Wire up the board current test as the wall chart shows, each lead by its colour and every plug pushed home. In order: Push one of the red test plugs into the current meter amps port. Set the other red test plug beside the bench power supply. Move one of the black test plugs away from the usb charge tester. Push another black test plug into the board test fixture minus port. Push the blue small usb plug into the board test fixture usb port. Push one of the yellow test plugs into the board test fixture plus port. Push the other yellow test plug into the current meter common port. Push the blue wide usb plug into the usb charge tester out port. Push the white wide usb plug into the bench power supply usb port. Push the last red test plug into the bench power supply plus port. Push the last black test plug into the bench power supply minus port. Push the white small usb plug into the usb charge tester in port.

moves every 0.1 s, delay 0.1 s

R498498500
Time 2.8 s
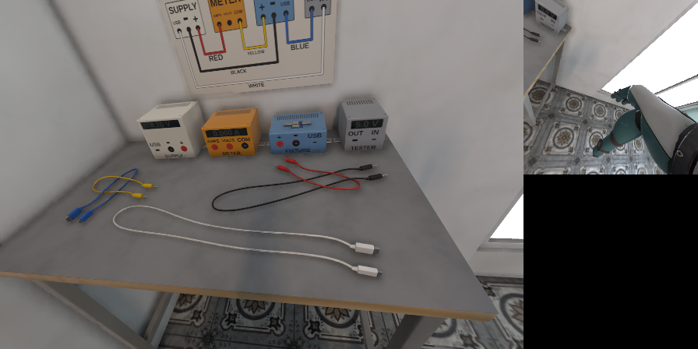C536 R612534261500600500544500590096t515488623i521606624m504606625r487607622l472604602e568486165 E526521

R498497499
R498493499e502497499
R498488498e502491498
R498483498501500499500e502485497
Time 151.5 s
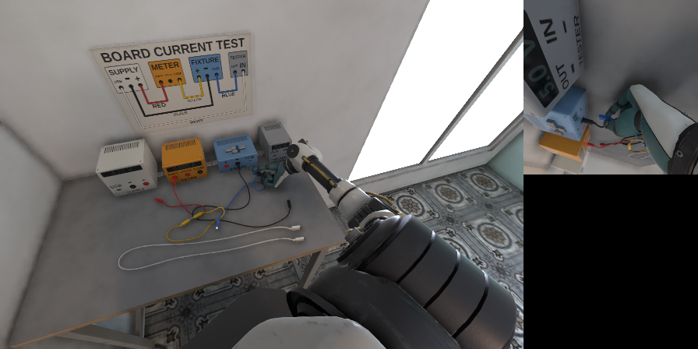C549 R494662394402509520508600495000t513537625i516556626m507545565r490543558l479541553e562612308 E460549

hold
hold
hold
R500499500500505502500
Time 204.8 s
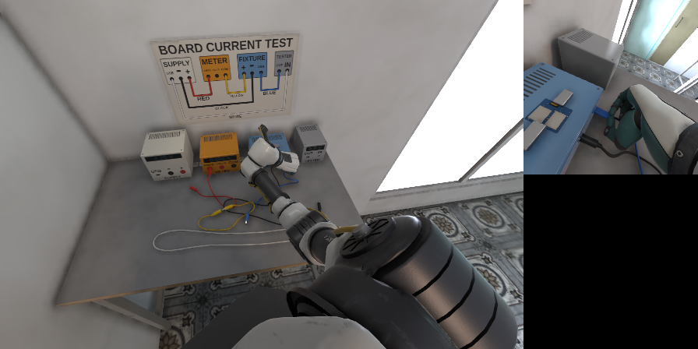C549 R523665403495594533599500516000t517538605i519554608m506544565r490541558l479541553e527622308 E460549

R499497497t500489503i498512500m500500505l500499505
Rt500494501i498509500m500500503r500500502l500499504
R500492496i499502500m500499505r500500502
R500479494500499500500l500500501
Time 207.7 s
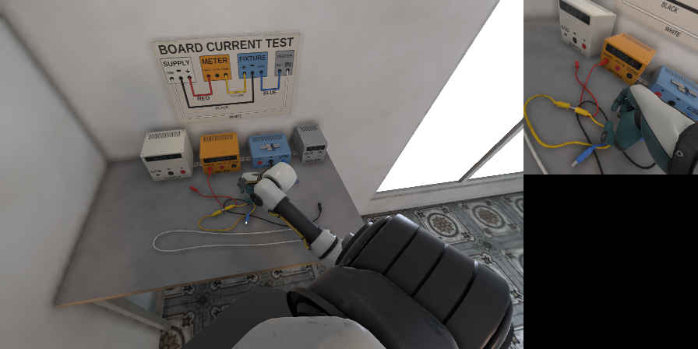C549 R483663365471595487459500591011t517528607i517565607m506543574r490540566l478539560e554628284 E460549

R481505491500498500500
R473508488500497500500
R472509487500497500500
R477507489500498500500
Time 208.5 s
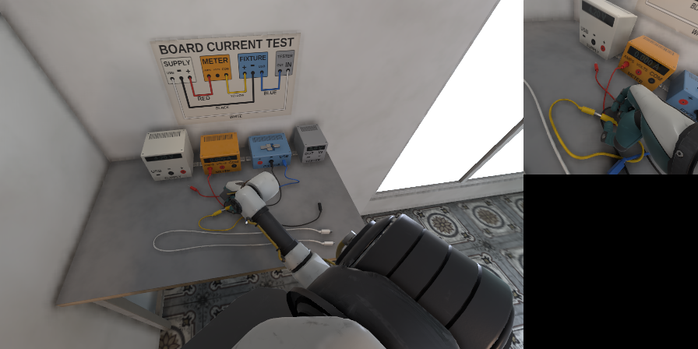C549 R470668359471595485454500589011t517528607i517565607m506543574r490540566l478539560e538633277 E460549

hold
hold
R500504499
R501509499
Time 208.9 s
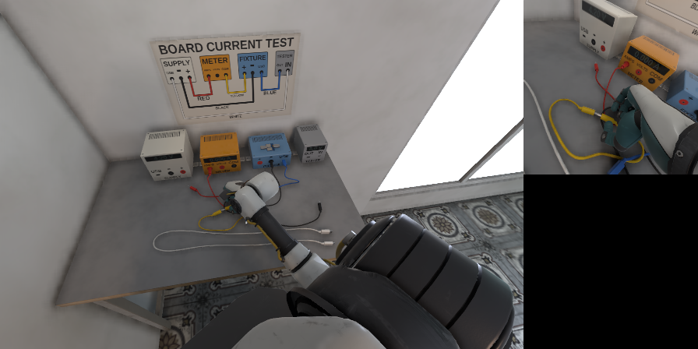C549 R470668359471595485454500589011t517528607i517565607m506543574r490540566l478539560e538633277 E460549

R501509499
R500505499
R500502499
hold
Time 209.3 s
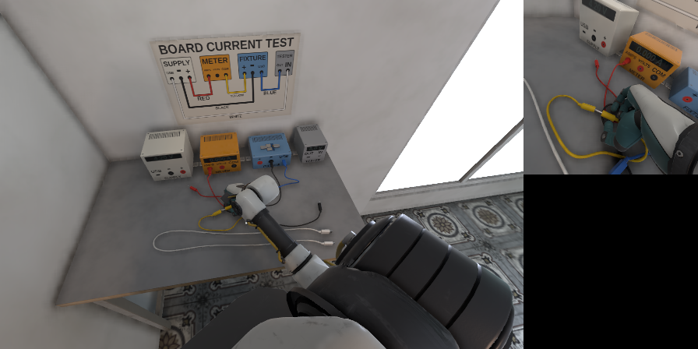C549 R470671359471595485454500589011t517528607i517565607m506543574r490540566l478539560e538633276 E460549

hold
hold
Rt500505499i501495500
hold
hold
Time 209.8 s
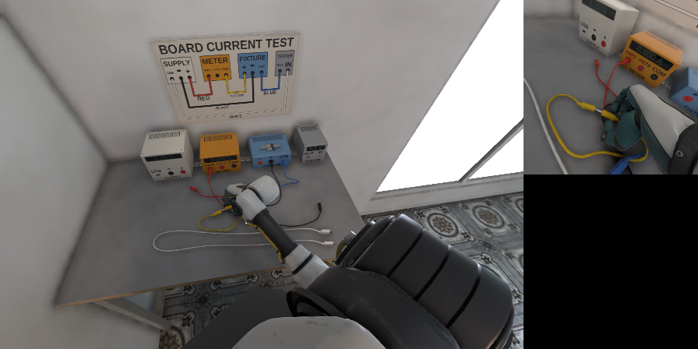C549 R471671359471595485454500589008t517530606i518563608m506543574r490540566l478539560e538633276 E460549

Rt500502500i500495500
hold
Rt500497500i500495500
Rt500496500i501495500
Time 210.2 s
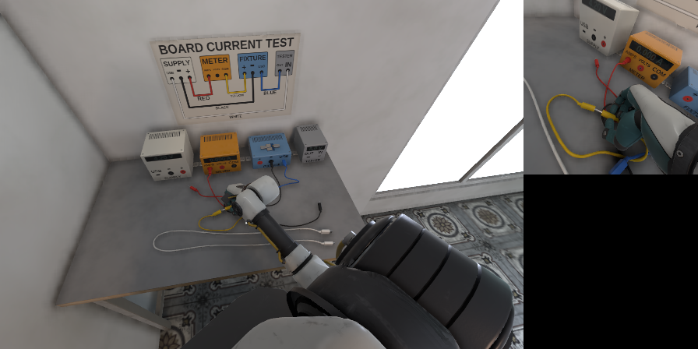C549 R471671359471595485455500589003t517533606i518558608m506543574r490540566l478539560e538633276 E460549

Rt500501499i500498499
Rt501507498i501496497m500500497r500500498l501500497
Rt501511496i501493495r500500497
R499497499t501510496m500500497
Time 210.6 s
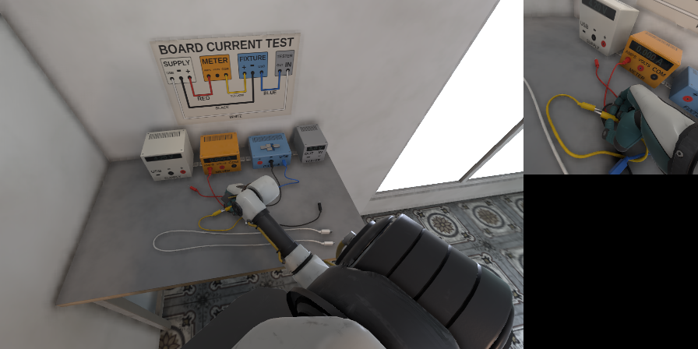C549 R471671359471595485454500589001t518533606i519555607m506544573r490540565l479539558e538633276 E460549

R499494499t501510496i502491496m500500497r500500497l501500497
R500486500500502499500i502491495m500500497r500500497
R502476502498504499500m500500497
R505475505495510498500m500500497r499500497l500500498
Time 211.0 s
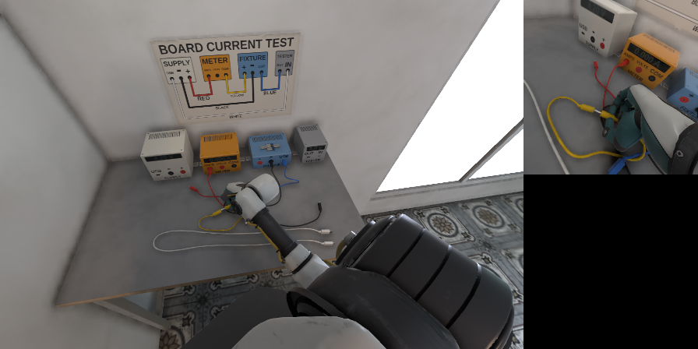C549 R471668359471595485456500590000t518535606i520555608m506544569r491540561l480539555e538633276 E460549

R511485510491519496500
R515493513489526495500m500500497r500501497l500500498
R516496514490528495500
R516496513491529495500m500500497r500501498l500501498
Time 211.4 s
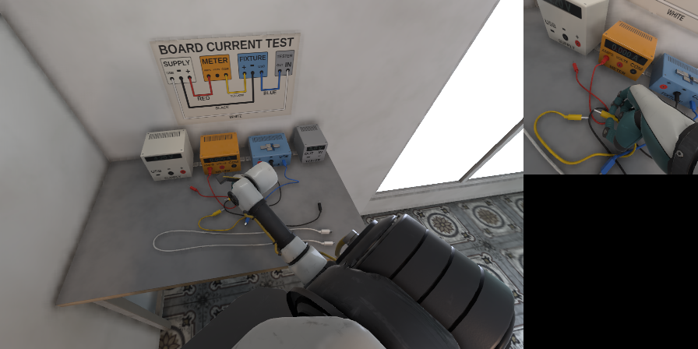C549 R476662363471594482483514598000t518535606i520555608m506544566r490540558l479539553e536633281 E460549

R516497512492530494500
R516496512494530494500
R515496512496530495500m500501499r499501499l500501499
R515496512498531495500
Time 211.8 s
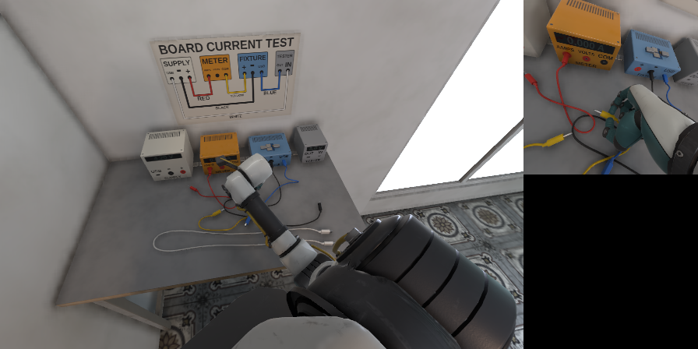C549 R483661369470594484526524594000t518535606i520555608m507544563r490541557l479540552e531632285 E460549

R515497511499531495500
R515496510500530495500i501491494r500502499l500501500
R515496510502530495500
R515496510504530495500
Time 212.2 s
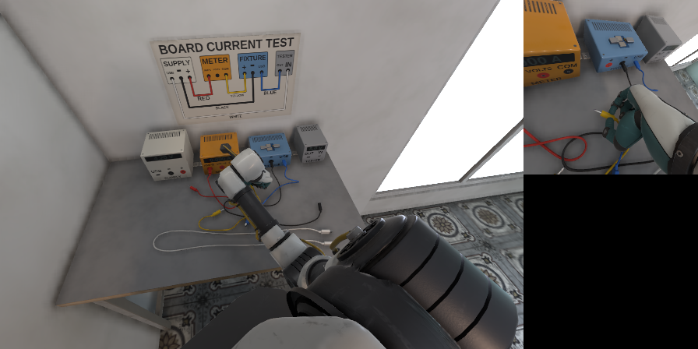C549 R490660374472596496564522574000t518535606i519555608m506545563r490542556l478542551e525631288 E460549

R515497510506531495500
R514496510507530494500
R513496510508529494500
R512498510509527494500
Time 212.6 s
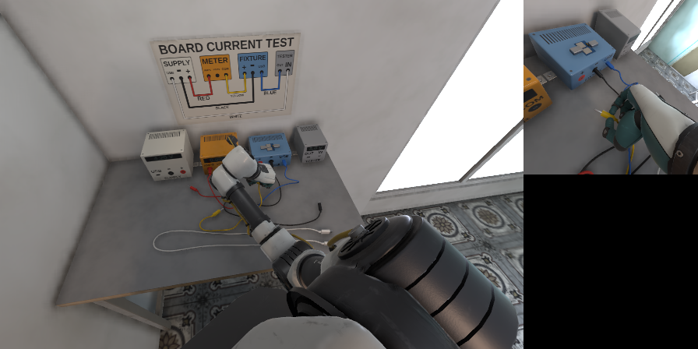C549 R496660379481597515591511541000t518535606i519555608m506545563r490543556l478542551e519629291 E460549

R512501511510525495500
R508505512508519496500
R503511512505510498500
R500511509502503499500
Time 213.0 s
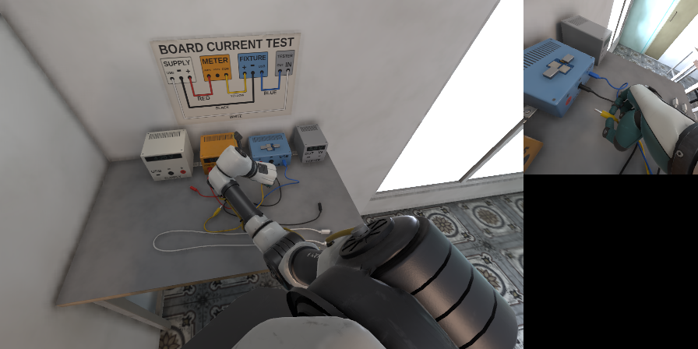C549 R501661385495595530599502511000t518535606i519555608m506545563r490543556l478542551e514627295 E460549

R499505504
R500499500500500500500
R500498499
hold
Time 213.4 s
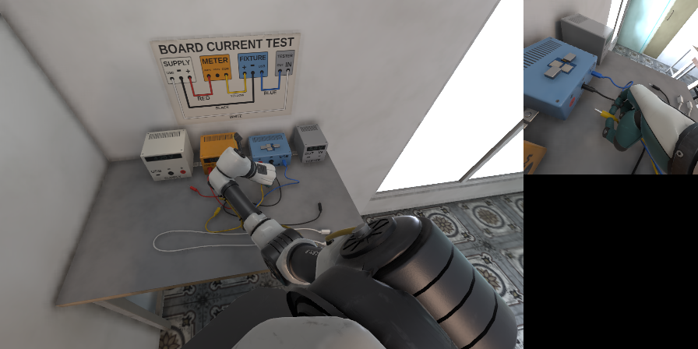C549 R501664387495595531599502510000t518535606i519555608m506545563r490543556l478542551e513626297 E460549

Rt501511494i502489493
R499498500t501515491i503485490
R499499501t501516491
R499499502t502517491i501484489
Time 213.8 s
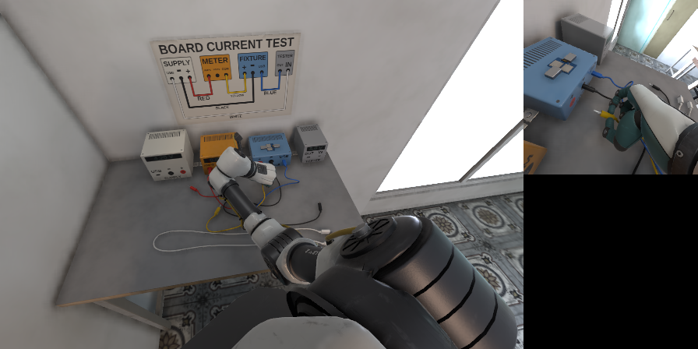C549 R501664387495595531599502510000t518535606i521555608m506545563r490543556l478542551e513625297 E460549

R499499503
R499498503t502513494i502487492
R499499502t501508497i502491495m500501499l500500499
Rt502507497
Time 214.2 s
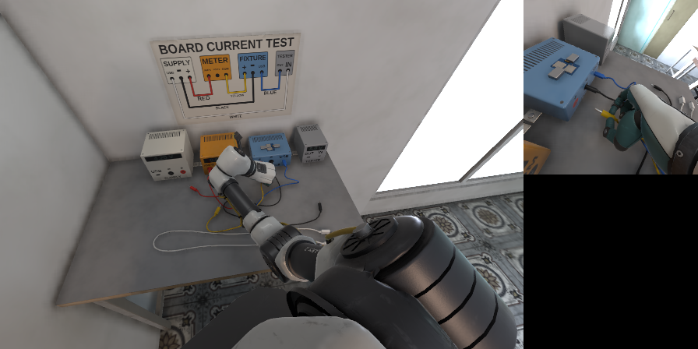C549 R500664389495595531599502510000t517536606i519556608m506545563r490543556l478542551e512625299 E460549

Rt501507497
R500498499l501500500
hold
hold
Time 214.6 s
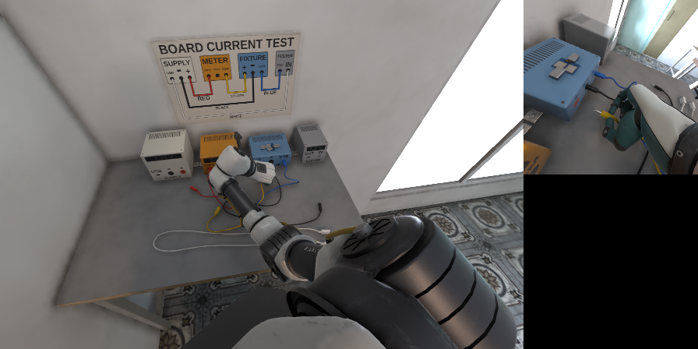C549 R500665389495595531599502510001t518535606i519556608m506546562r490543555l478542550e512624299 E460549

hold
R500498500
R500498508500498500500
R499499515500496500500
R499499517
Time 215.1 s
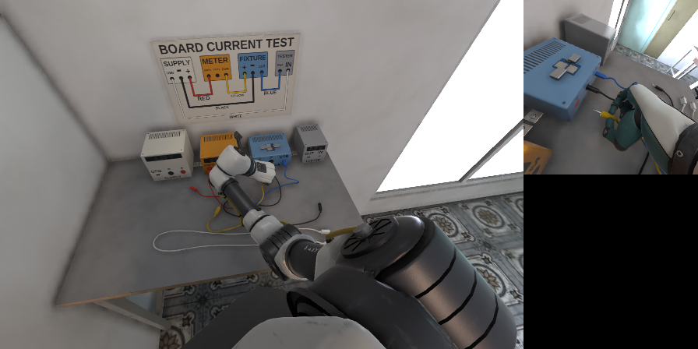C549 R500665390495595531599502511000t518535607i519555608m506546562r490543555l478542550e512624300 E460549

R498498513
R498497509
R498498506
R499498505
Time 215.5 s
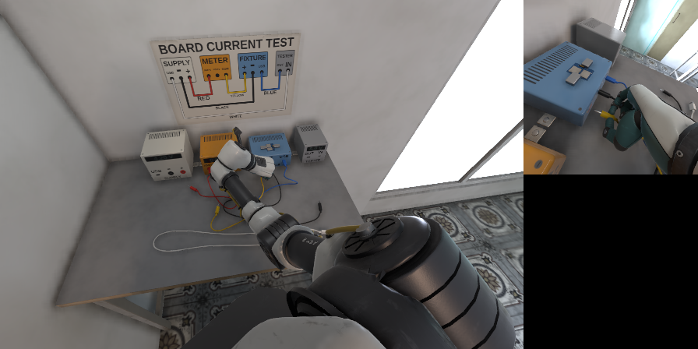C549 R500665396494595530599502514000t518535607i519555608m506546562r490543555l478542550e510621304 E460549

R499498505t501509496i501491494m500499501l500500501
R499498504
R499498503i502490494
Rt502509495
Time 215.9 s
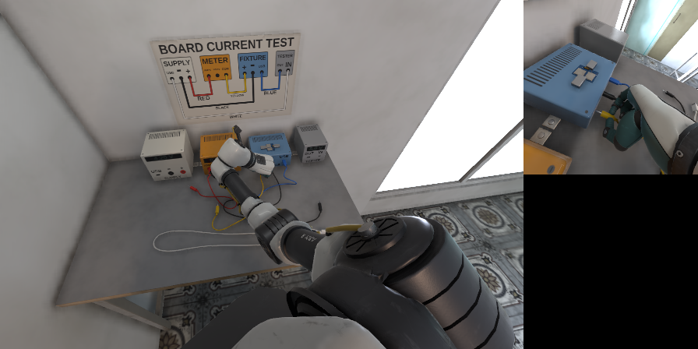C549 R499665399494595530599502514000t518535607i519555608m506545562r490543556l478542551e509619307 E460549

Rt502510495i501489493
Rt502512494i498486490
Rt502514493i497485488
Rt503515492i498483487
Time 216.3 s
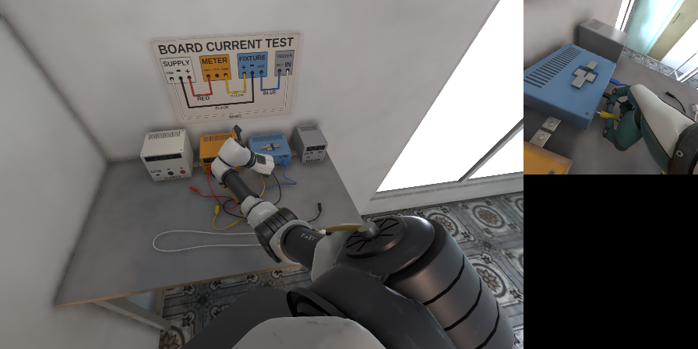C549 R499665399494595530599502514000t518535607i524556610m506545563r490543556l478542551e509619307 E460549

Rt504511494i501488491
Rt504510495i502489492
Rt504507496i502492494
Rt503508497
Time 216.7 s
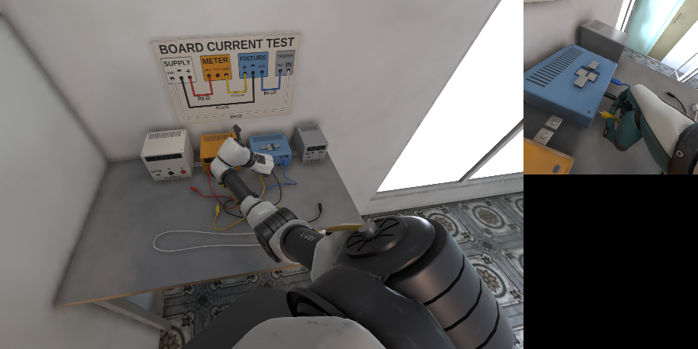C549 R499665399494595531599502514000t517535606i519555608m506545563r490543556l478542551e509619307 E460549

R502498499
Rt502508497
R501498499
Rt503510495i501490493
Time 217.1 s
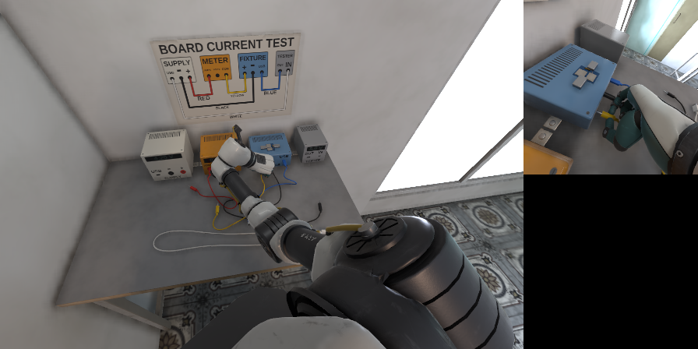C549 R500665399494595531599502514000t518535606i520555608m506545563r490543556l478542551e509619307 E460549

Rt503512494i502488492
Rt503514493i502487491
Rt503516492i503486490
R500498500t504517491i504484489
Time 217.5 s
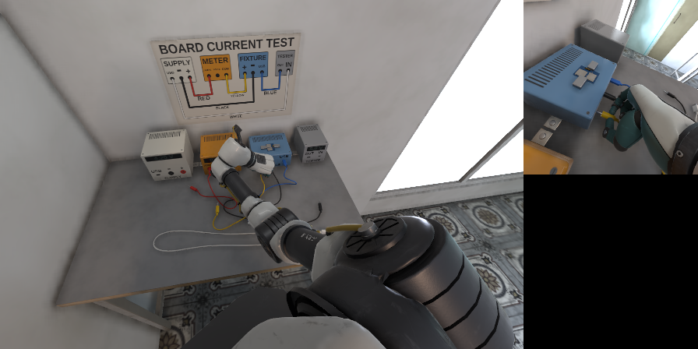C549 R500665399494595531599502514000t518535606i519555608m506545563r490543556l478542551e509619307 E460549

R500498501
hold
Ri504484488
hold
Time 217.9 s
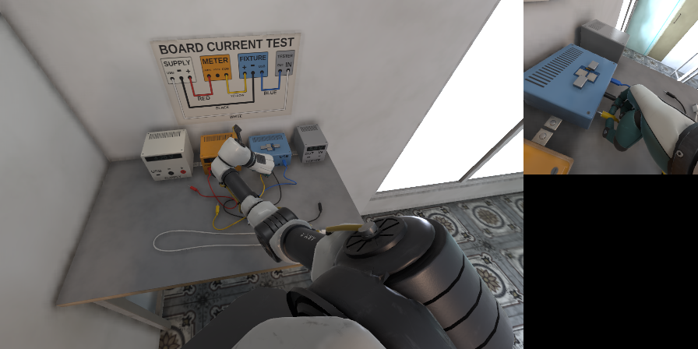C549 R500665400494595530599502514000t518535606i519555608m506545563r490543556l478542551e509619307 E460549

hold
R499498504
R498497508
R497496509
R497496508
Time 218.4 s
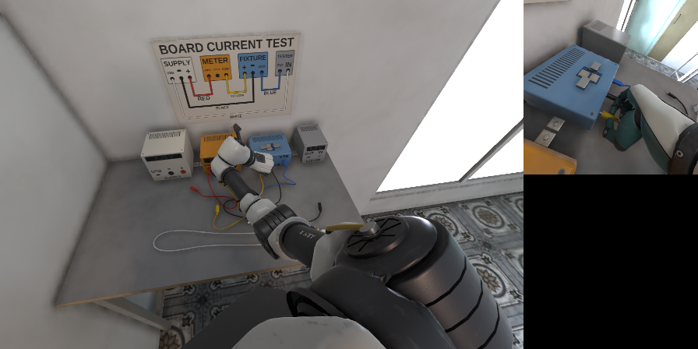C549 R499665401494595530599502514000t517535606i519555608m506545563r490543556l478542551e508617309 E460549

R497496509
R497496510
R496495511
R496496509
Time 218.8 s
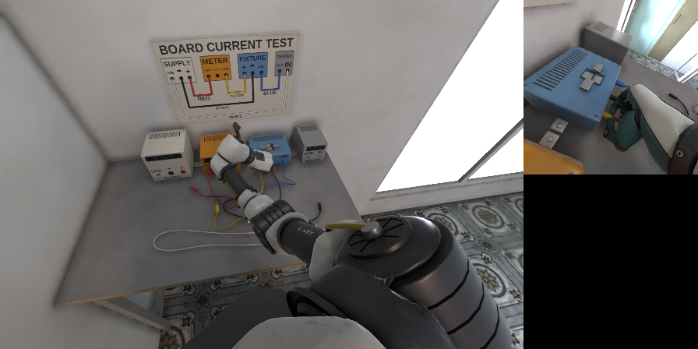C549 R498665404494595530599502514000t516535606i519555608m506545563r490543556l478542551e506615311 E460549

Rt503517490i503484489
hold
hold
hold
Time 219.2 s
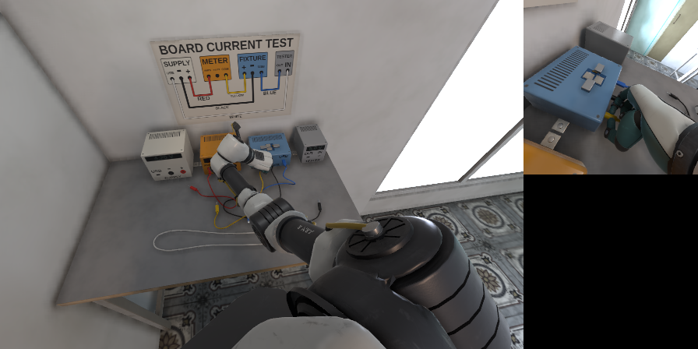C549 R498665404494595530599502513000t515535606i519556609m506545563r490543556l478542551e506615312 E460549

hold
R497496503t502509496i501491495
R498496501t501500500i500499500
R498496500t500498500i500502500
Rt500495502i500504500
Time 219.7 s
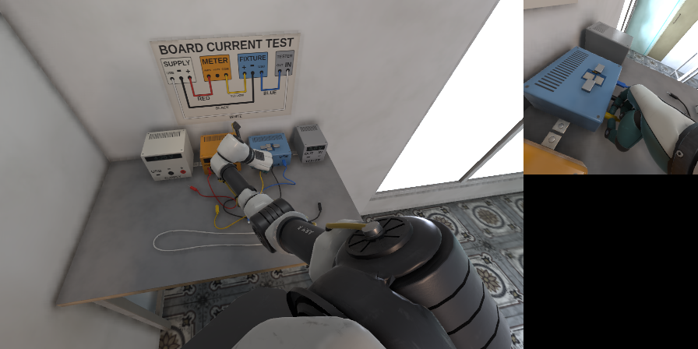C549 R498664404494595530599502513000t514535606i518556609m506545563r490543556l478542551e506615311 E460549

Rt500492500i499510499m500499503r500499502l500499501
R499496498t502494501i499510498m500499506r500496504l501498505
R501486494t502498500i499506499r500499505l501499503
R504476489t502501500i499500500m500500506r500499503l501499506
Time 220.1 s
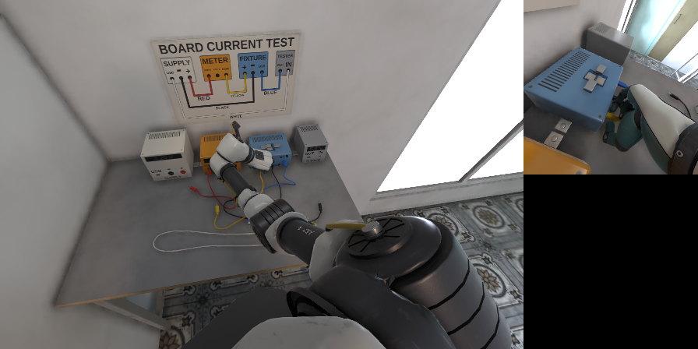C549 R498664404494595531599502514011t515528606i518565608m506544566r490542558l478541552e506615310 E460549

R510476477501501500500i500498500m500500506r500501504
R516483466501502499500r500500504
R520494458500503499500t501500500l500500502
R521501456500503499500r500500502
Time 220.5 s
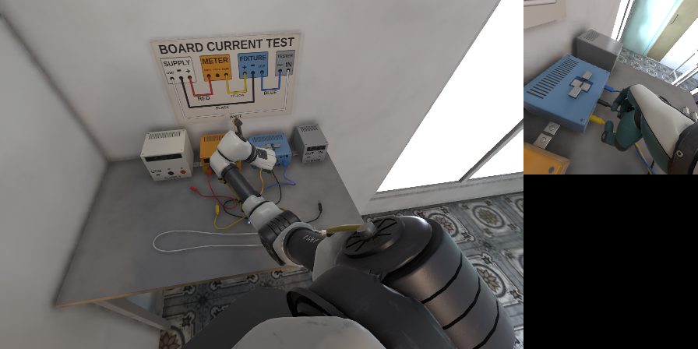C549 R502656396495595532599501513011t517529606i518565608m506543573r490541563l478540558e512621304 E460549

R523506454500504499500r500500502
R523507455500504499500l501499501
R521506458500504500500m500500501r500499501
R519505461500503500500
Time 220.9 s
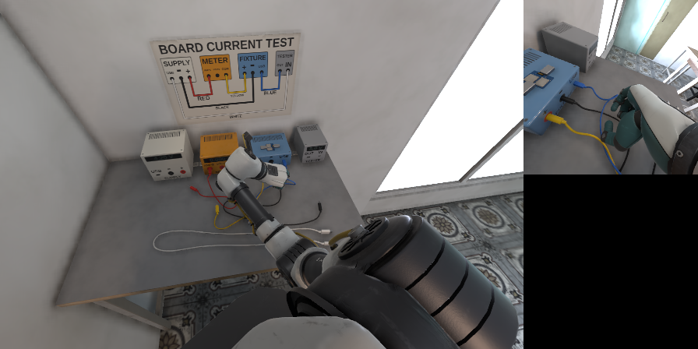C549 R511658378497595532600500508011t518529606i518565608m506544574r490541565l478540559e523630291 E460549

R514504470500502499500
R510502479500502499500
R505500489
hold
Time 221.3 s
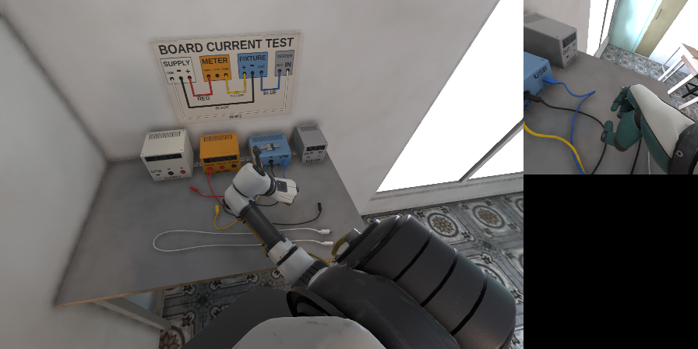C549 R517660365499594533600500504011t518529606i518565608m506543574r490540566l479539560e529633280 E460549

hold
R499499500
hold
hold
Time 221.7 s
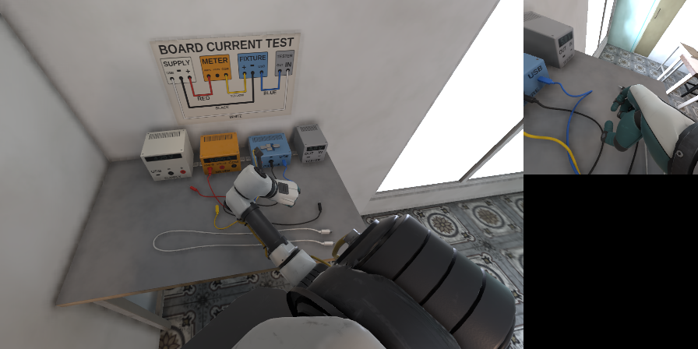C549 R518660364499595533600500504011t518529606i518565608m506543574r490540566l479539560e530633279 E460549

hold
R498499500
R497499500
hold
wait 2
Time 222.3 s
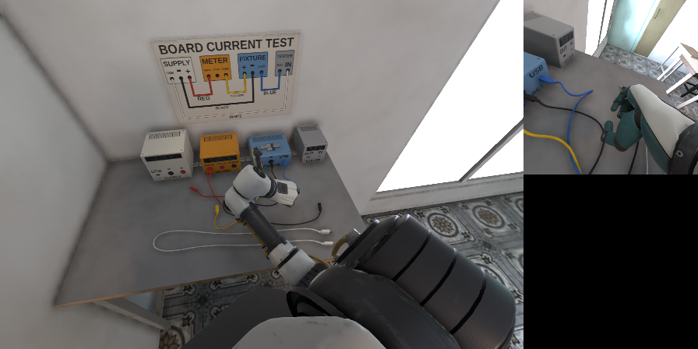C549 R517660365499595532600500504011t518529606i518565608m506543574r490540566l479539560e530633280 E460549

B501504501
B503514505
B506528510
B509541515
